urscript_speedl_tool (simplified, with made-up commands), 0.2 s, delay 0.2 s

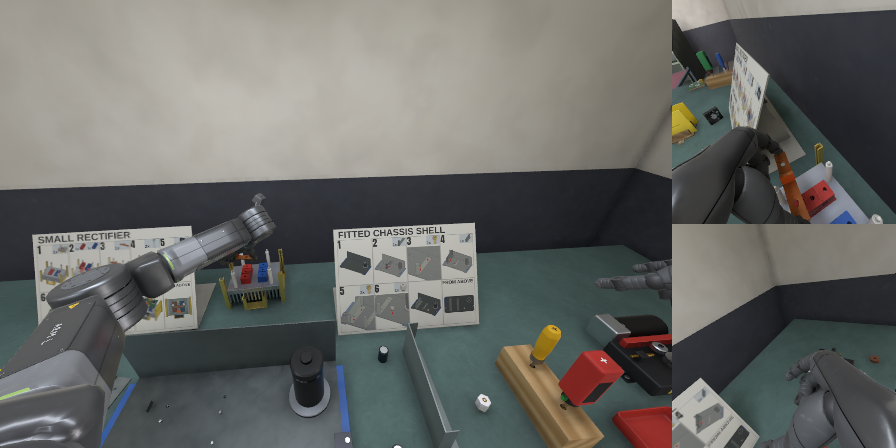R 448 276 311, -27 64 72, 93 0 36, 54, tips 15 0 124, 15 94 125, 6 44 74, -10 40 66, -21 39 59. L -298 483 632, -3 91 41, 100 3 0, 58, tips 16 3 125, 15 -96 126, 7 -45 62, -10 -43 56, -22 -42 51. Base. Head 24 31. Camera 657, 0 51 86, 100 0 0

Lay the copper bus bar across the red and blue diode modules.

right: speedl(in_tool([0.000, 0.000, 0.000, 0.00, 0.00, 0.00]), a=5)
right: rq_move(110)
right: set_thumb([0.000, 0.000, 0.000])
right: set_index([0.000, 0.000, 0.000])
right: set_middle([0.000, 0.000, 0.000])
right: set_ring([0.000, 0.000, 0.000])
right: set_little([0.000, 0.000, 0.000])
left: speedl(in_tool([-0.005, 0.052, 0.110, 0.11, 0.01, -0.21]), a=5)
left: rq_move(141)
left: set_thumb([0.000, 0.000, 0.000])
left: set_index([0.000, 0.000, 0.000])
left: set_middle([0.000, 0.000, 0.000])
left: set_ring([0.000, 0.000, 0.000])
left: set_little([0.000, 0.000, 0.000])
set_base([0.000, 0.000, 0.00])
set_head([0.00, 0.00])
